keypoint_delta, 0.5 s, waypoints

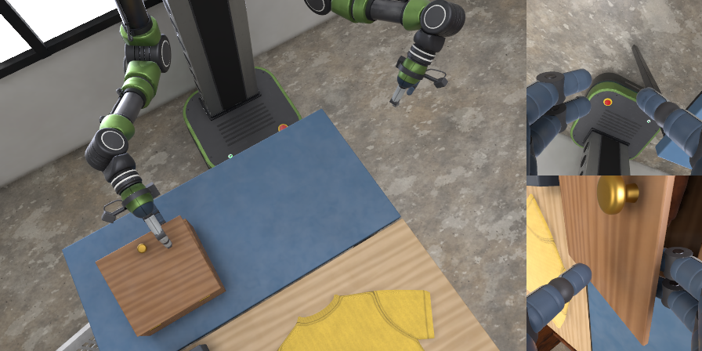R -293 914 210, 30 79 -53, -48 61 63, 34, tips 0 -26 145, 12 26 147, -12 25 147. L 310 968 600, 1 100 0, -61 0 -79, 34, tips 0 26 146, 12 -25 146, -12 -25 146. Base. Camera 1882, -6 93 36, 100 7 0

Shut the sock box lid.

R486555525503490493509489483t500500500i500498500m500500500 L500500500497500496503500503t500500500i500500500m500500500 B500500500
